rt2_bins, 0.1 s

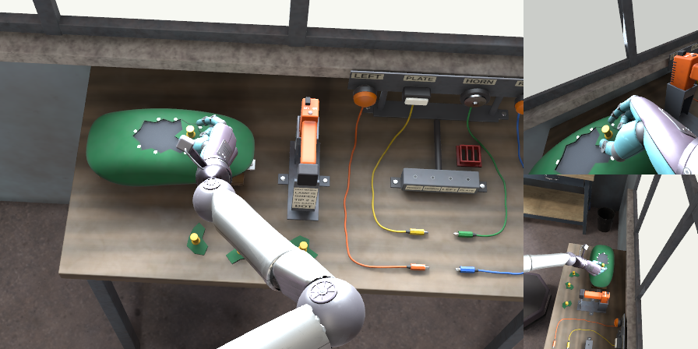R 697 -9 133, 47 63 -63, 80 -60 0, 20, tips 15 23 124, 15 71 125, 6 44 74, -10 40 66, -21 40 59. Camera -95 -200 1649, 42 3 -90, 9 -100 1

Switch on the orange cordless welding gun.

0 129 124 137 128 130 124 176 128 128 129 128 128 128 128 128 128 128 128 128 128 128 128
